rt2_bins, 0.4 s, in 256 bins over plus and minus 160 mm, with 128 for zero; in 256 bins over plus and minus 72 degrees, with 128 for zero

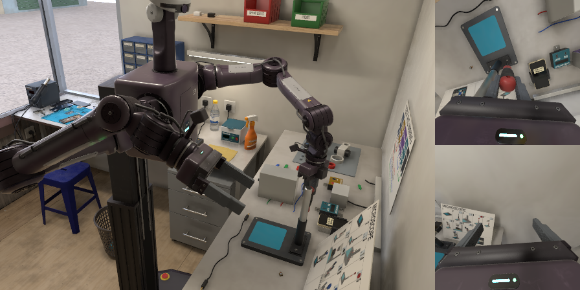R 399 -441 527, 90 -6 -42, 2 -98 19, 110. L 552 73 214, 0 -5 -100, 57 82 -4, 31. Base. Camera 485 -969 904, -22 86 -46, 96 27 3

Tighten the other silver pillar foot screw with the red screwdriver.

0 128 128 128 128 128 128 0 128 128 124 129 125 68 205 128 128 128
